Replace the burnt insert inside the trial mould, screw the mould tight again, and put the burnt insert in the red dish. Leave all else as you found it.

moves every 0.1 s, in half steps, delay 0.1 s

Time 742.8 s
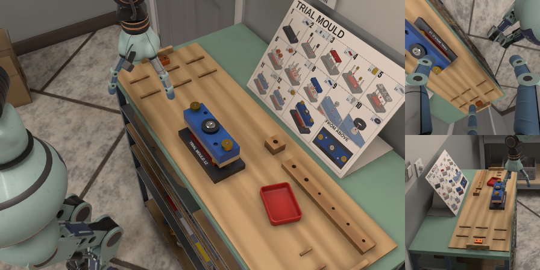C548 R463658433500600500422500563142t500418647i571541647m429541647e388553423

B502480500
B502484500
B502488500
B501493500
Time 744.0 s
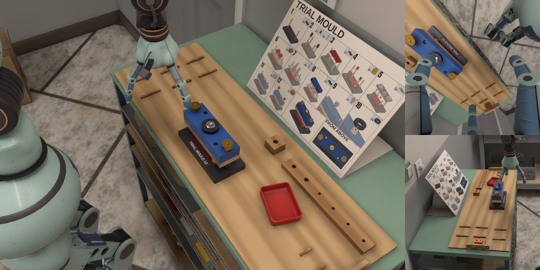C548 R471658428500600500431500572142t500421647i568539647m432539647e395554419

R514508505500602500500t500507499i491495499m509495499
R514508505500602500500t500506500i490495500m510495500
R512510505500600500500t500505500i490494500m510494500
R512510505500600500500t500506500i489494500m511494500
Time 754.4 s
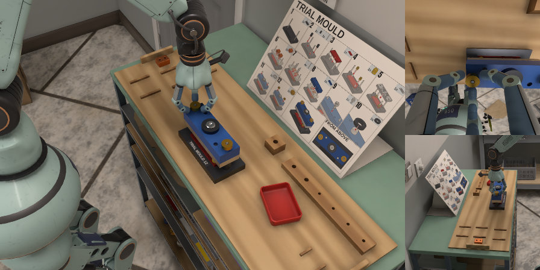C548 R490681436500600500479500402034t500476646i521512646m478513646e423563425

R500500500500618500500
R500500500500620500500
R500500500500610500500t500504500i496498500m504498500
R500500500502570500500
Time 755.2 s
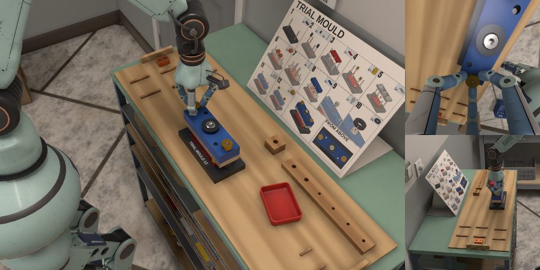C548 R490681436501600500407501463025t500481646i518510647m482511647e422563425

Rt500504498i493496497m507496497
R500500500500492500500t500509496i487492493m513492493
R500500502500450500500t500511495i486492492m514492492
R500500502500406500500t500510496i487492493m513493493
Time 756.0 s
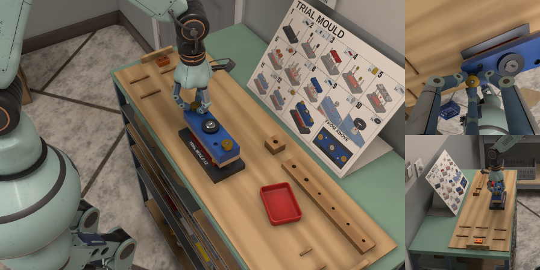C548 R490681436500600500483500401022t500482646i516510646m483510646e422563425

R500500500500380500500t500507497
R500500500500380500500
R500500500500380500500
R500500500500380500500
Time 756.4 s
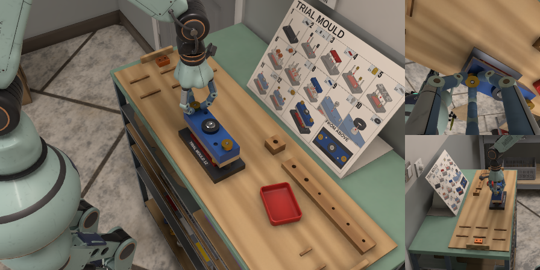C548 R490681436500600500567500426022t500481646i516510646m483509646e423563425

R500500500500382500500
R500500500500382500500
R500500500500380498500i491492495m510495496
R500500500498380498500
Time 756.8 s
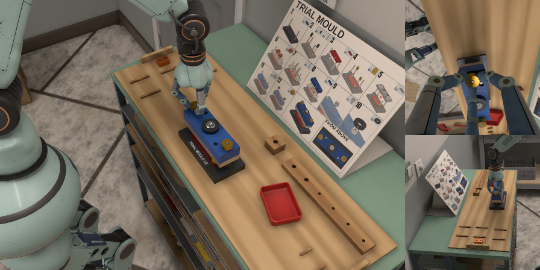C548 R490681436500600501600500505022t500481646i516510646m483509646e422563425

R500500500498380500500
R500500500500382500500
R500500500500382500500
R500500500498380500500
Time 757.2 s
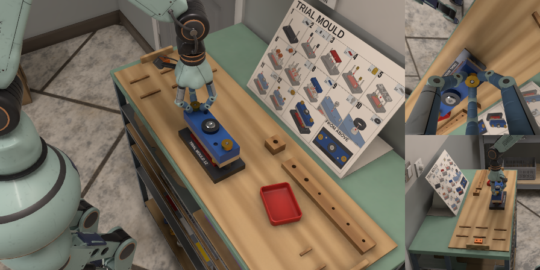C548 R490681436500600501559499581022t500481646i516509646m483510646e422563425

R500500500498380500500
R500500500500380500500
R500500500500382500500
R500500500500382498500
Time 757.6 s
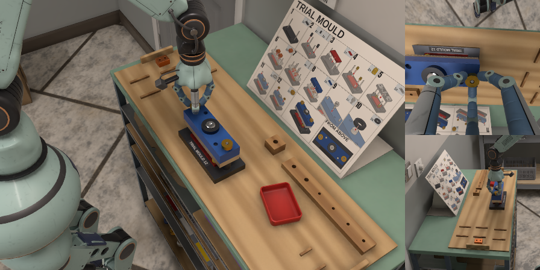C548 R490681436500600500473500596022t500481646i516509646m483510646e422563425

R500500500500380498500
R500500500500382500500
R502500500498382500500
R502500500498388500500t500506497i493494496m507496496
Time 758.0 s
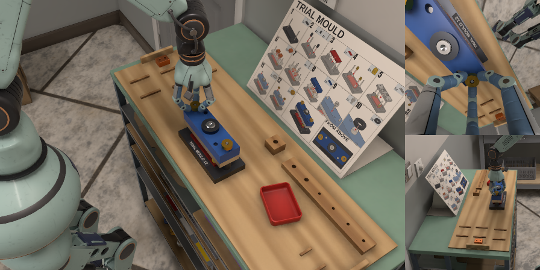C548 R490681436500600500408500539022t500481646i516509646m483510646e422563425

R500500500500432500500t500502499i498498499m502499499
R500500500502484500500t500499500i501500500m499500500
R500500500500548500500t500497500i503501500m497501500
R500500500500596500500t500495500i504502500m496502500
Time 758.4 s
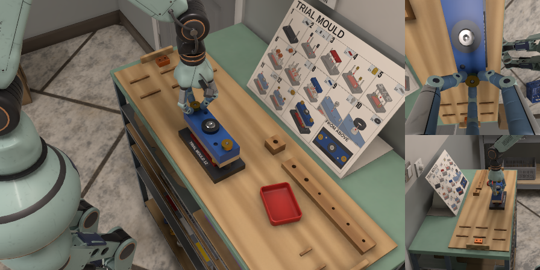C548 R490680435500600500403500526026t500479646i518510647m482511647e422563425

R500500502500614500500i503502500
R500500500500618500500t500498500i502502500
R500500500500618500500i501501500
R500500500502618500500
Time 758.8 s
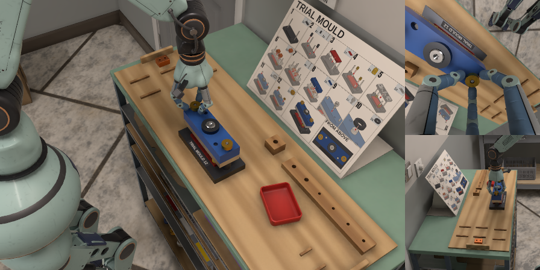C548 R490681436500600500448500585033t500476646i521512647m479512647e422563425

R500500500502618500500
R500500500500618502500t500499500
R500500500500618502500
R500500500502618500500
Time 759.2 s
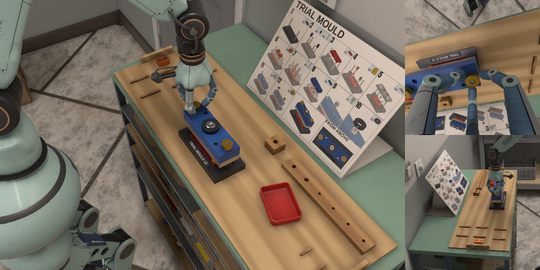C548 R490680436500600500544500590034t500475646i521512647m479512647e422563425

R500500500502618500500
R500500500500618500500
R500500500500618500500
R500500500500618500500
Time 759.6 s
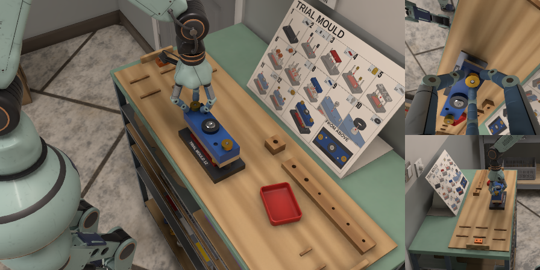C548 R490680436500600500597500523034t500475646i521512647m479512647e422563425

R500500500502620500500
R500500500502618500500
R500500500502616500500
R500500500500616502500
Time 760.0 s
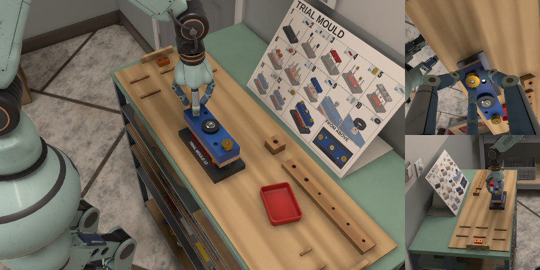C548 R490680436501600500579500439034t500475646i521512647m479512647e422563425

R500500500500618502500
R500500500500620500500
R500500500500618500500
R500500500500618500500
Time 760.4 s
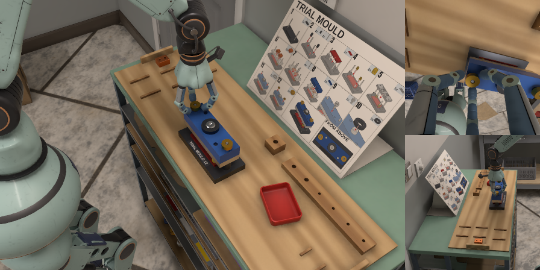C548 R490680436500600500501500400034t500475646i521512647m479512647e422563425

R500500500500616500500
R500500500500618500500
R500500500500618500500
R500500500500608500500t500504500i496498500m504498500
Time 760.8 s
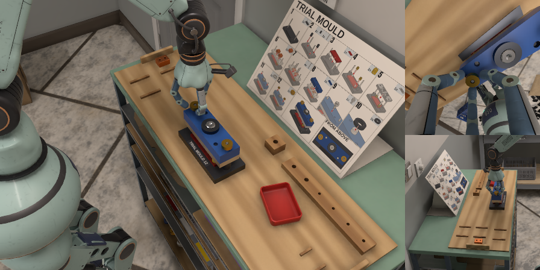C548 R490681436500600500431500428034t500475646i521512647m479512647e422563425

R500500500500570500500
R500500500500528500500t500504500i496498500m504498500
Rt500504500i496497500m504498500
Rt500504500i496497500m504498500
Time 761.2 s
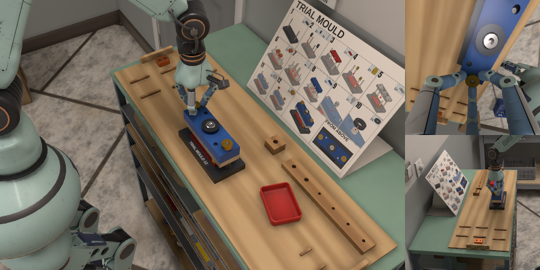C548 R490680436500600500407500463025t500479647i517510647m483510647e422563425

Rt500501500i498499499m502499499
Rt500503498i494497497m506497497
R500500500500492500500t500507496i490494494m510494494
R500500500500450498500t500508496i489494494m511494494
R500500500500406498500
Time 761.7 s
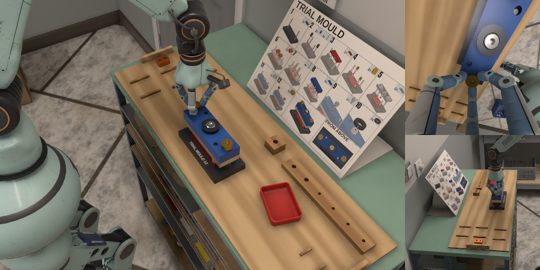C548 R490681436500600500414500449022t500480646i516510646m483509646e422563425

R500498500500386500500i490493495
R500498500500382500500
R500498500500380500500m511496495
R500498500498382500500
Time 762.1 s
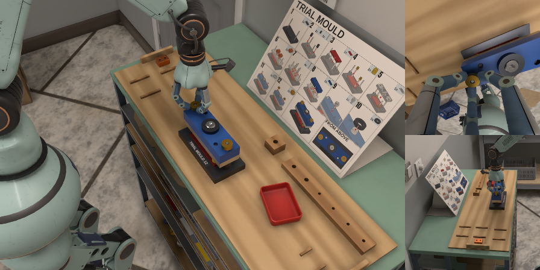C548 R490681435500600500484500401022t500481646i516510646m483508646e422563425

R500500502498382500500
R500498502500380500500
R500498500500380500500
R500500500500382500500
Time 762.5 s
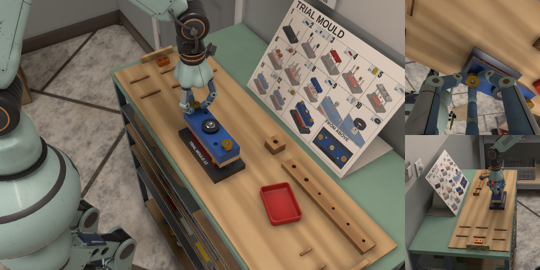C548 R490681435500600500567500426022t500481645i516510646m483509646e422563425

R500498500500382500500
R500498500500380500500
R500500502500384500500
R500498502500382500500
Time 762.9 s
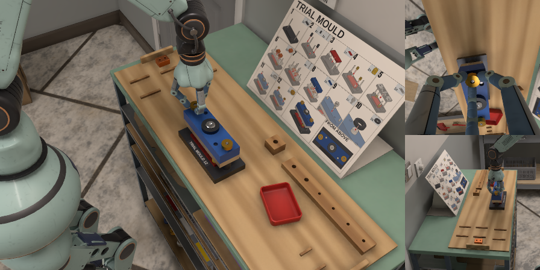C548 R490680435500600500600500495022t500481645i516510646m483509646e422563425

R500498500500380500500
R500498500500382500500
R500498500498382500500
R500500500498380498500i490492494m512497495
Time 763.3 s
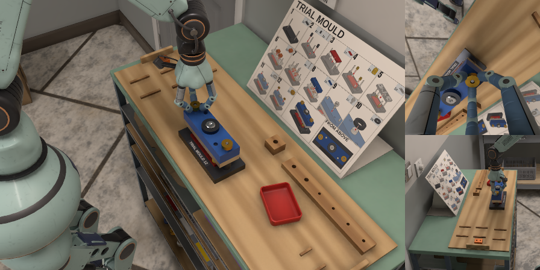C548 R490680436500600500558500582022t500481645i516510646m483509646e422563425

R500498500500382498500
R500498500500382500500
R500500500498382500500
R500498500498380500500
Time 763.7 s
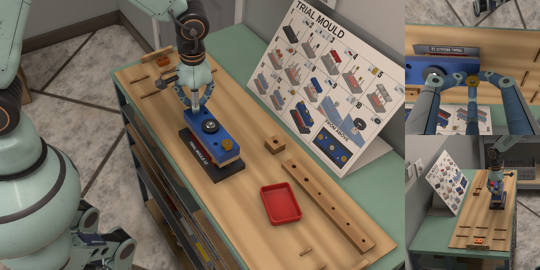C548 R490680436500600500473500596022t500481645i516509646m484509646e422563425

R500498500500380500500
R500500500500380500500
R500498500500382498500
R500498500500392498500t500505498i492495496m508497496
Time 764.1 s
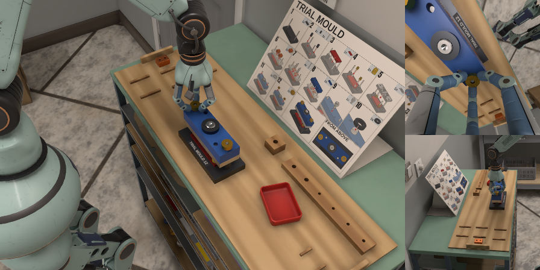C548 R490680436500600500408500539022t500481645i516509646m484509646e422563425

R500498500500432500500t500502500i497498499m503499499
R500500500500484500500t500499500i501500500m499501500
R500500500500546500500t500497500i503501500m497502500
R500500500500594500500t500497500i503501500
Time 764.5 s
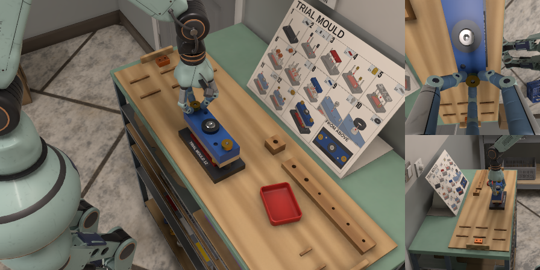C548 R490680436500600501403500525026t500479646i518510647m482511646e422563425

R500500500500616500500
R500500500500620500500t500500499
R500500500500618502500t500499500i501501500m498501500
R500500500502618502500
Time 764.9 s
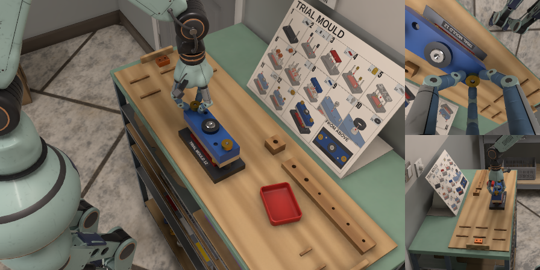C548 R490680436500600500458500591030t500477645i520511647m480512646e422563425

R500500500502618500500t500498501i501501500
R500500500500618500500i501501500
R500500500500618500500
R500500500500618500500m499500500
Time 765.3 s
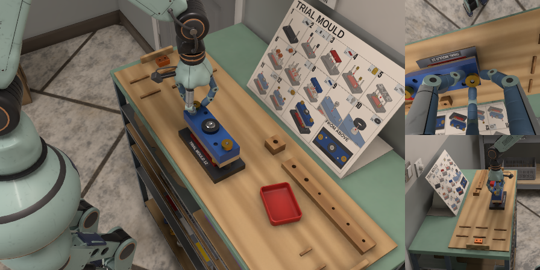C548 R490680436500600500533500594033t500476646i521512647m479512646e422563425

R500500500502620502500
R500500500502618502500
R500500500500618500500
R500500500500618500500
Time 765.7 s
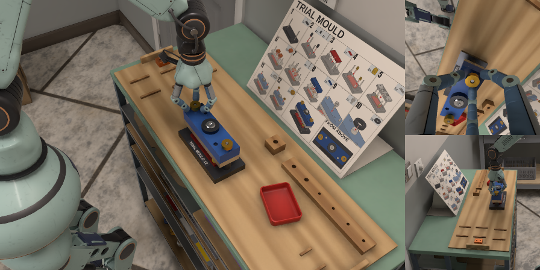C548 R490680436500600500598500522034t500476646i522512647m478512646e422563425

R500500500502616500500
R500500500502618500500
R500500500500618500500
R500500500500618500500
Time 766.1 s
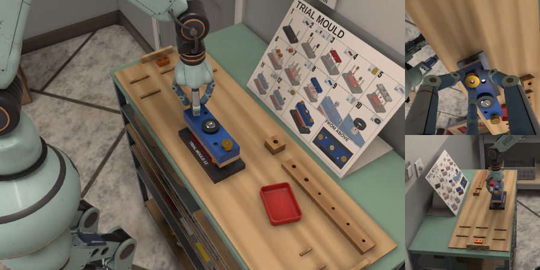C548 R490680436500600500579500438034t500476646i522512647m478512646e422563425

R500500500500618500500
R500500500502618500500
R500500500502620500500
R500500500500618500500
